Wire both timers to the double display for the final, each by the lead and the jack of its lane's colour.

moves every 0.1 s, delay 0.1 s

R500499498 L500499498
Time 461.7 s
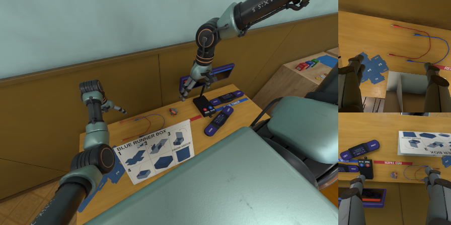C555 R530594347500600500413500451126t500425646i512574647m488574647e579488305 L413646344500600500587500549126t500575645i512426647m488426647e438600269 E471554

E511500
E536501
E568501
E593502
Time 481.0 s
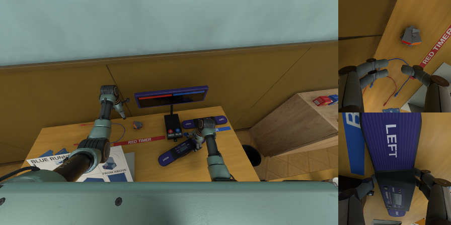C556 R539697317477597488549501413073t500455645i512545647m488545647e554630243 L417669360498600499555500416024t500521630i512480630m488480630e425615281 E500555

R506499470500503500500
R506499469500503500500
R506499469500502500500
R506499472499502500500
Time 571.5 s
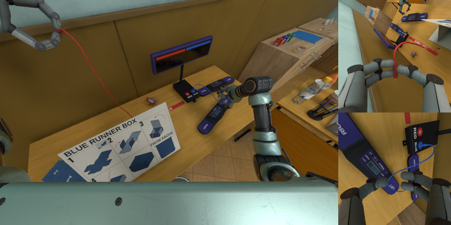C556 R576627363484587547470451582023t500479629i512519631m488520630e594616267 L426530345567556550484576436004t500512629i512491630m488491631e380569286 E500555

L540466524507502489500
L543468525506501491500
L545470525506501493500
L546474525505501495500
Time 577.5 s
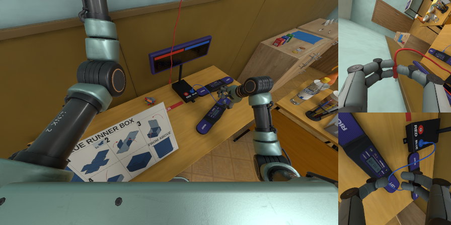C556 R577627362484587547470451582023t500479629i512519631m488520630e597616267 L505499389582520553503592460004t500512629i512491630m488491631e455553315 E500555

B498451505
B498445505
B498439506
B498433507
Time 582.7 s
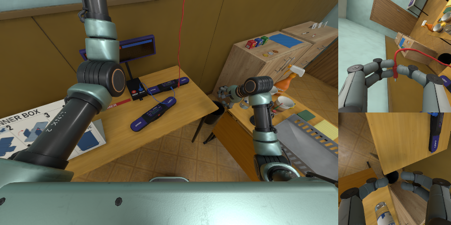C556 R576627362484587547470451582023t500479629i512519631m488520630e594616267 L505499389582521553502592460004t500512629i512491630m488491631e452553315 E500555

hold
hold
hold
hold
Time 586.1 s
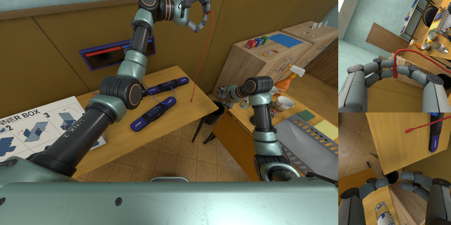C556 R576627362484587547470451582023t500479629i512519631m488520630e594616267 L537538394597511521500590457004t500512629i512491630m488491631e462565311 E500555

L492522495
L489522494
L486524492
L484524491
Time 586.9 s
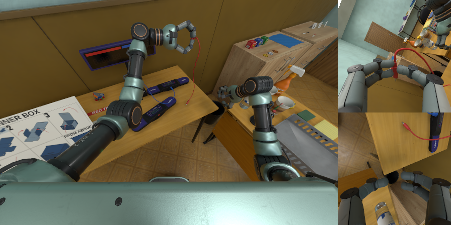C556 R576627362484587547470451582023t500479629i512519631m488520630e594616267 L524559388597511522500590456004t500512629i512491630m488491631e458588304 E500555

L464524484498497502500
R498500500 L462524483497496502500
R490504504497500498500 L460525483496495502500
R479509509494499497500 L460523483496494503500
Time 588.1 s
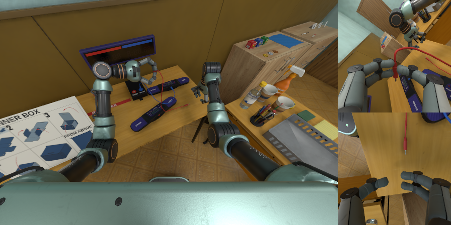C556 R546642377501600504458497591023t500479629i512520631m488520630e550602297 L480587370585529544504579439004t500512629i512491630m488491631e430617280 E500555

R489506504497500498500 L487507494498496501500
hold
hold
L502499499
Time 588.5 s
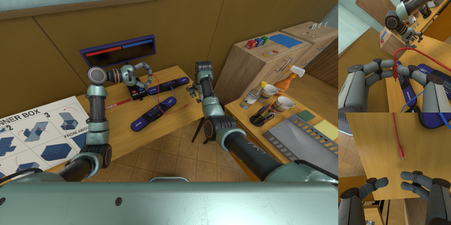C556 R543644378503600501458501591023t500479629i512519631m488520630e548599299 L477590369583531546506578438004t500512629i512491630m488491631e426618277 E500555

hold
hold
hold
L501499499
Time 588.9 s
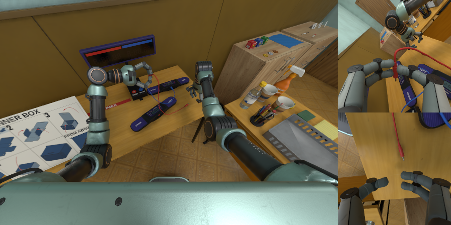C556 R543644378503600501458500591023t500479629i512519631m488520630e548599299 L477590369583531546506578438004t500512629i512491630m488491631e427618277 E500555

hold
hold
R500499499
hold
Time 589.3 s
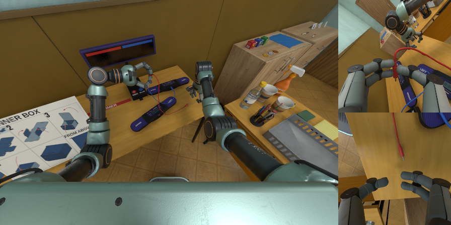C556 R543644378503600501458500591023t500479629i512519631m488520630e548599299 L477590369583531546506578438004t500512629i512491630m488491631e427618277 E500555

R497502499500498501500
R490510498500495501500
R482519497500491500500
R475524496500487500500
R473525496500486500500
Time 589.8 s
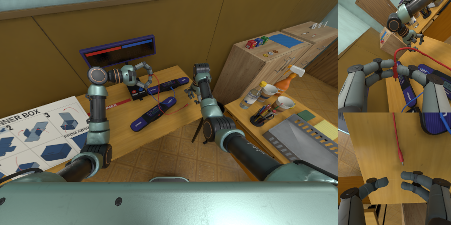C556 R538650378502600501450500586023t500479629i512519631m488520630e545600298 L477590369583531546506578438004t500512629i512491630m488491631e427618277 E500555

R477523496501487500500
R484520497501489500500
R492517498500493501500 L501499499
R497512499500497501500
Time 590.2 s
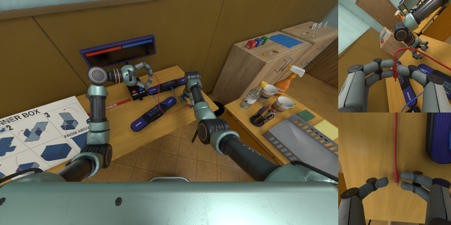C556 R530660377502600502435500576023t500479629i512519631m488520630e541600297 L477590369583531546506578438004t500512629i512491630m488491631e427618277 E500555

R499506499
R500501499
hold
hold
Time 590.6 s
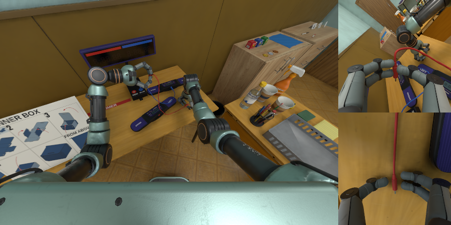C556 R529662377501600502434500575023t500479629i512519631m488520630e541600297 L477590369583531546506578438004t500512629i512491630m488491631e427618277 E500555

hold
hold
R501498498
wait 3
R501500499
R501502500500500499500
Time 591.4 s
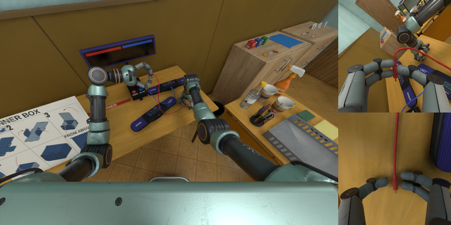C556 R529662377501600502434500575023t500479629i512519631m488520630e541600297 L477590369583531546506578438004t500512629i512491630m488491631e427618277 E500555

R502503500
R501502499
Rt500505500i500496500m500495500
hold
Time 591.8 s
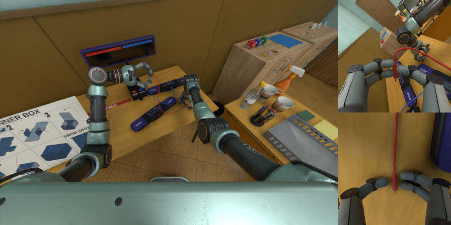C556 R529663377502600502434500575022t500480629i512519630m488519630e542600298 L477590369583531546506578438004t500512629i512491630m488491631e427618278 E500555

Ri500496501
R501500498t500503501i500496501m500496501
Ri500496501m500496501
Rt500503500i500496500m500495500
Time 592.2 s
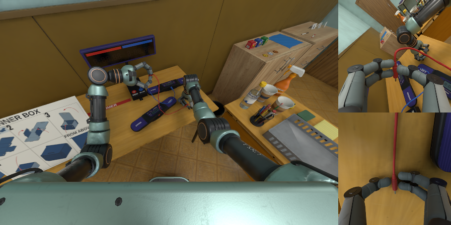C556 R529663377502600502434500575011t500485630i512514630m488513631e542600298 L477590369583531546506578438004t500512629i512491630m488491631e427618277 E500555

Rt500504500i500495500m500495500
Ri500495500m500495500
Rt500499500m500500499
Rt500500499i500500499m500499499
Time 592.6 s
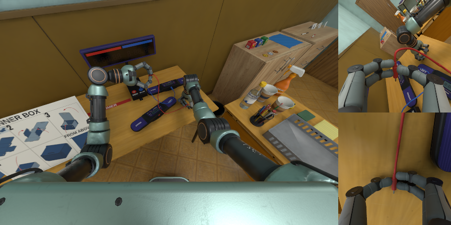C556 R529663377502600502434500575006t500487630i512510631m488510631e542600298 L477590369583531546506578438004t500512629i512491630m488491631e427618277 E500555

Rt500504498i500498499m500496498
R501500498t500506497i500497498m500494498
hold
hold
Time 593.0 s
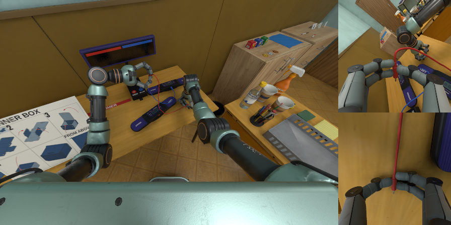C556 R529663377502600502434500575005t500487629i512510630m488509631e541600298 L477590369583531546506578438004t500512629i512491630m488491631e427618277 E500555

hold
hold
hold
R501495498 L491507506497496498500
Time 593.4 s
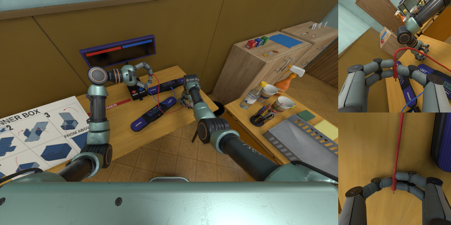C556 R529663377502600502434500575005t500488629i512510630m488509631e542600298 L477590369583531546506578438004t500512629i512491630m488491631e427618277 E500555

R501489498t500508495i500494497m500493496 L481517513495490495500t500489494i500508496m500510495
R499484498501497501500t500512493i500491495m500490494 L470528520492484491500t500488493i500509495m500511494
R497481497500492503500i500490495 L463535524490479487500
R494480494499485506500m500489494 L459538527490476483500t500488493i500510495
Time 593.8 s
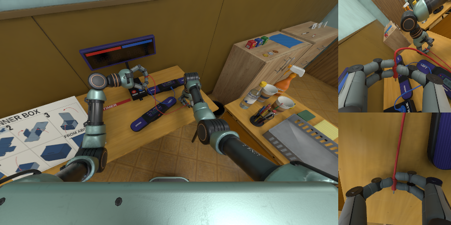C556 R529658376500600502431499572003t500489628i512509630m488509631e541601296 L466600378576527559528569433003t500512629i512491630m488491631e420620271 E500555

R492480493499478509500t500511493 L459538529490475481500
R490484491500474511500 L459538529490475480500
R488486489501471512500 L459538530491475478500
R485489487502471513500 L461537528493476476500
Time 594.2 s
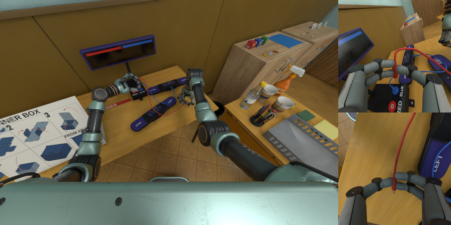C556 R524651373486599499411488544003t500489628i512509630m488509631e542603295 L448616390558517580567546442003t500511629i512492630m488491631e417621266 E500555

R484490487503471513500 L464536527495476476500
R484492487505472513500 L470533522497478477500
R483493486506472513500 L477531517498481478500
R483493486507472514500 L486527511499487485500
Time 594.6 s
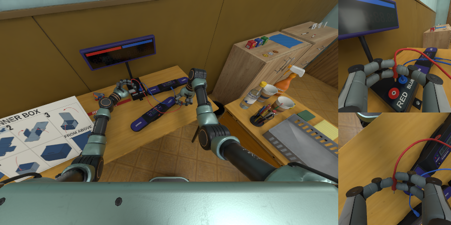C556 R517648368469595496405469504003t500489628i512509630m488509631e543606292 L434630400535506593592516464003t500511629i512492630m488491631e421622266 E500555

R482492486508472514500 L492523506499492492500
R482491486510473514500 L497514502
R482490485510475514500 L500504499500499499500
R484489486510478512500
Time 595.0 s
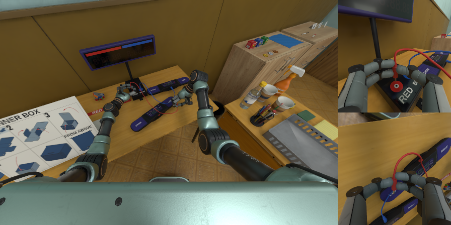C556 R509644362453588493419453464003t500489628i512509630m488509631e543609289 L431637402529505596595509471003t500511629i512492630m488491631e423622268 E500555

R487489488508483510500
R492493493505490506500
hold
hold
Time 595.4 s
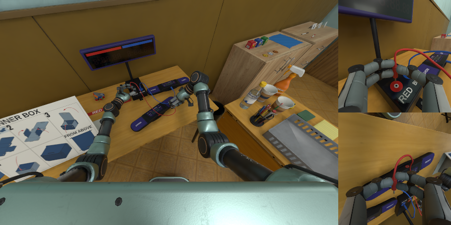C556 R505641359446584491431450447003t500489628i512509630m488509631e543611287 L431637402529505596595509471003t500511629i512492630m488491631e423622268 E500555

hold
R501498499
hold
L501498499
L502497499
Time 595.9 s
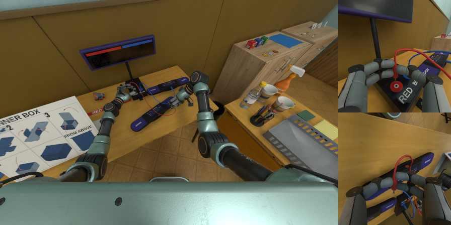C556 R505641359446584491431450448003t500489628i512509630m488509631e543611287 L432637402529505596595509471003t500511629i512492630m488491631e423622268 E500555

hold
L501498499
hold
hold
L500500500t500486490i500511493m500513492
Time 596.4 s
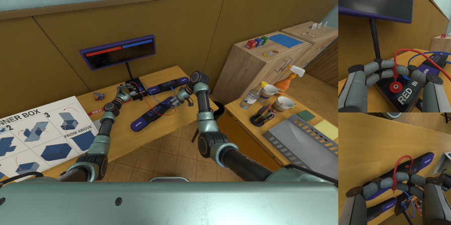C556 R505641359446584491431450448003t500489628i512509630m488509631e543611287 L432637402529504596595508471003t500511629i512492630m488491631e423622268 E500555

L501501500t500485490i500512493
L501502500501500499500m500514492
L501503501
L501504501
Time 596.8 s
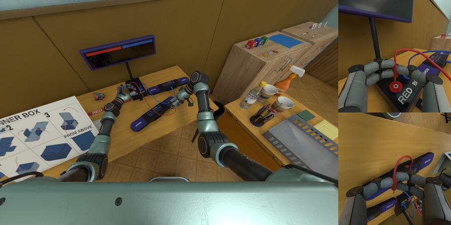C556 R505641359446584491431450448003t500489628i512509630m488509631e543611287 L432638403529504596595508471002t500511629i512492630m488491631e424622269 E500555

L502503501501500500500
L502503500
L501503501
L501503501501500499500
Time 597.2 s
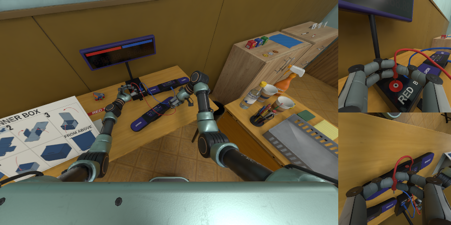C556 R505641359446584491431450448003t500489628i512509630m488509631e543611287 L432640403529503596595508471002t500511629i512492630m488492631e424621270 E500555

L501503501
L501503501
L501503501
L501504500
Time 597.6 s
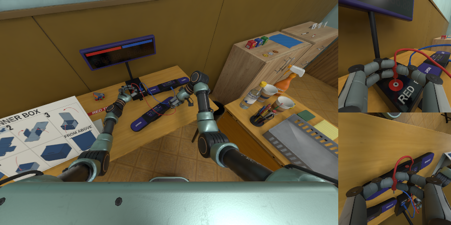C556 R505641359446584491431450448003t500489628i512509630m488509631e543611287 L432642404529502596595507471002t500511629i512492630m488492631e425621272 E500555

L501504499
L501504499
L501504499
L501504499
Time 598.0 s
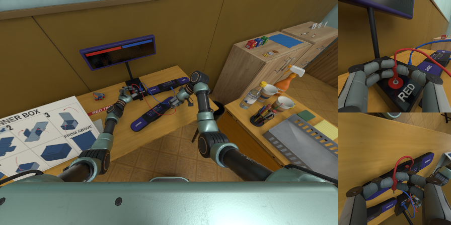C556 R505641359446584491431450448003t500489628i512509630m488509631e543611287 L433644405529502596595507471002t500511629i512492630m488492631e425620273 E500555

L500505499
L500504499
hold
hold
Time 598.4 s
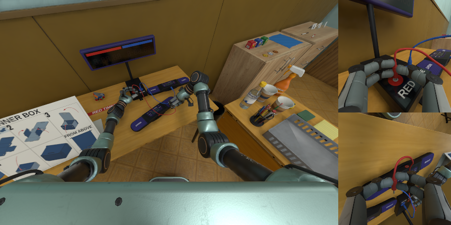C556 R505641359446584491431450448003t500489628i512509630m488509631e543611287 L432646405529501596595508471002t500511629i512492630m488492631e425620274 E500555

L500501499
L500503499
L500505499
L501507499
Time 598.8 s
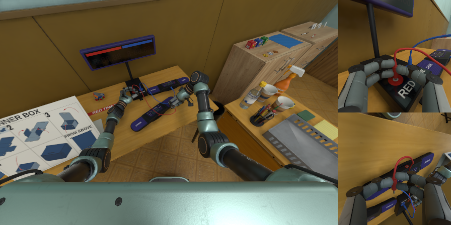C556 R505641360446584491431450448003t500489628i512509630m488509631e543611287 L432646405529501596595508471002t500511629i512492630m488492631e425620274 E500555

L500509499500500500500
R500500500 L500510498
L500512498
L500513499
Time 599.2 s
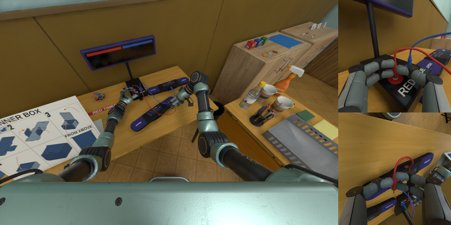C556 R505641360446584492431450448003t500489628i512509630m488509631e543611288 L432647405529500596595508471002t500511629i512492630m488491631e426619276 E500555

L500513500
L500515500
L500517499
hold
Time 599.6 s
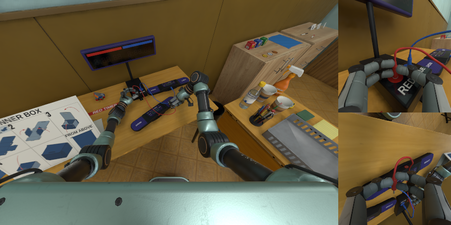C555 R505641361446584492431450447003t500489628i512509630m488509631e543611289 L432648406530499596595508471002t500511629i512492630m488491631e426618279 E500555

L500501501499500500500
hold
L500502501
hold
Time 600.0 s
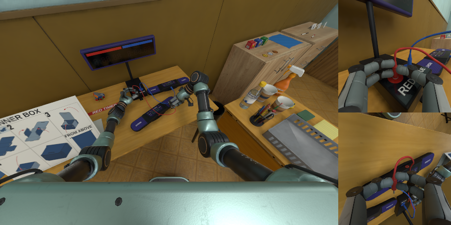C556 R505641360446584491431450448003t500489628i512509630m488509631e543611288 L433647405530500595595508470002t500511629i512492630m488492631e426619276 E500555

hold
hold
L499500498499499500500
L499498497
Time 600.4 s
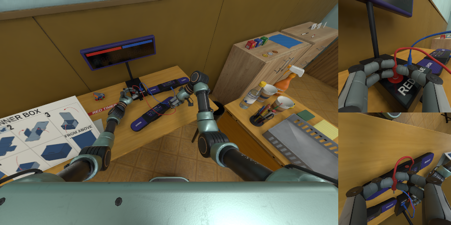C556 R505641360446584491431450448003t500489628i512509630m488509631e543611288 L432647405529500596595507471002t500511629i512492630m488492631e426619275 E500555

Lt500491494i500506496m500508495
L499498498t500501499i500497499m500498498
Lt500508501i500490500m500491499
Lt500509502i500489501m500490500
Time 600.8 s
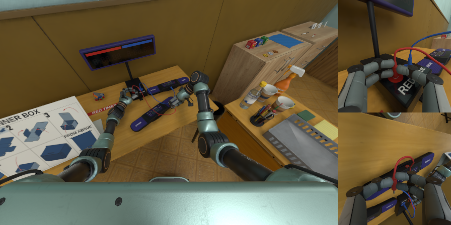C556 R505641359446584491431450448003t500489628i512509630m488509631e543611287 L432647404529501596595507471008t500514629i512489629m488489630e425620273 E500555

Lt500508501
Lt500503500i500496501
Lt500500499i500499500m500499500
L500497498
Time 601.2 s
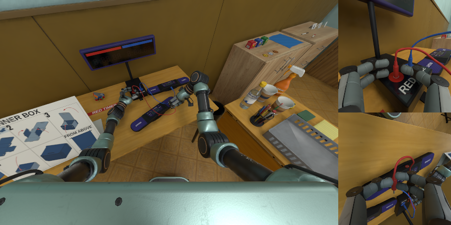C556 R505641359446584491431450448003t500489628i512509630m488509631e543611287 L432647404529501596595507471022t500520630i512481631m488481631e425620273 E500555

L499495492
L497493485499500500500
L498491478498499495500
L501488473497497490500t500504500i500496500m500496500
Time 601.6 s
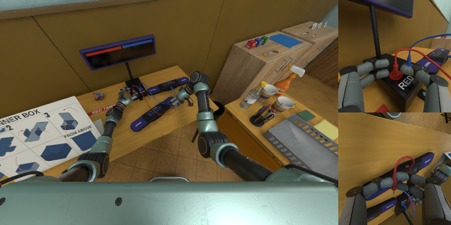C556 R505641359446584491431450448003t500489628i512509630m488509631e543611287 L431645399528502596596505472021t500520629i512481631m488481631e424623266 E500555

L511484469496500487500t500512501i500488500m500488500
L520481468495504485500t500516505i500482507m500481507
L527484469493509485500t500514507i500485508
L530490470490511486500i500491506
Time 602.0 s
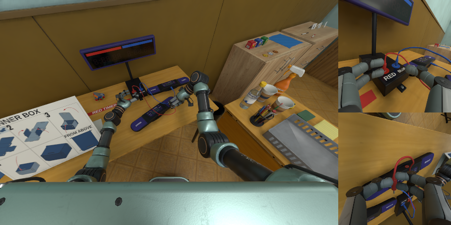C556 R505641359446584491431450448003t500489628i512509630m488509631e543611287 L438639387533503594593484468052t500534634i512466636m488465636e423627253 E500555

L527497472486511487500m500497502
L519503475484509489500
L511506478482507490500
L507506479480505490500
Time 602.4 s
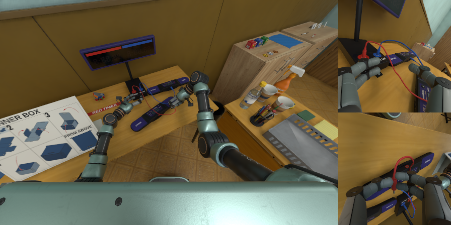C556 R505641360446584491431450448003t500489628i512509630m488509631e543611287 L447640376546517587584461463058t500538637i512463638m488462638e421628245 E500555

L505503482479503490500t500501500
L505500483479502491500
L508498483479503491500
L511497483479503493500
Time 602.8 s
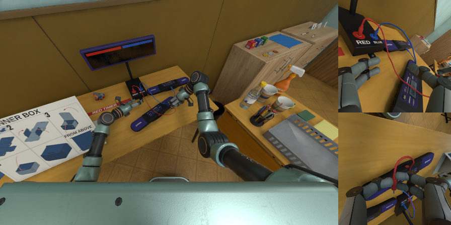C556 R505641360446584491431450448003t500489628i512509630m488509631e543611287 L449641369553535577576441474059t500539637i512463638m488462638e417627244 E500555

L513495483478503494500
L512495482478503496500
L510497481478502498500
L507498481480501499500
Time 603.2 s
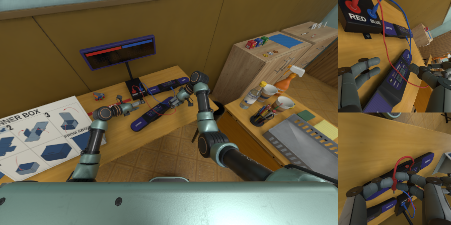C556 R505641360446584491431450448003t500489628i512509630m488509631e543611287 L454641361558553561572431492059t500539637i512463638m488462638e417627247 E500555

L504497488488500500500
L502498494
L501499499499500500500
hold
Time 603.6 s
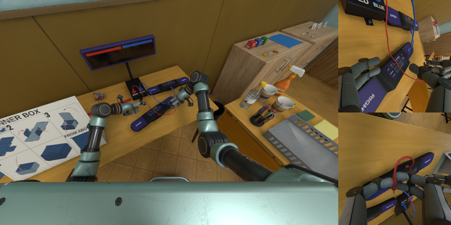C556 R505641360446584491431450448003t500489628i512509630m488509631e543611287 L455641358558560555572430500059t500539637i512463638m488462638e417626249 E500555

L501499500
R501499499 L502499500 B500500501
R503499500500501500500 L503499501500501500500 B499499503
R504499500 L504499502500502500500 B498497506
